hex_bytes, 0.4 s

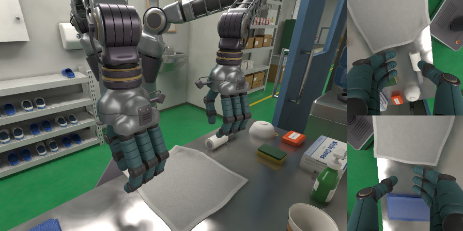R -110 353 424, 0 100 0, 73 1 -68, 50, tips 0 -40 232, 37 38 235, 0 38 234, -37 38 234. L 185 351 684, 0 100 1, -42 -1 91, 70, tips 0 57 232, 37 -42 235, 0 -42 235, -37 -41 235. Camera 493, 0 42 91, 100 -1 0

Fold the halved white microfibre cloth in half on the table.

7D982C80E7F07FB944C0B8008008008008008008008008008008008007CB7DC8158047FD4DFBB080079B7F58008377F98008377F98008327F9
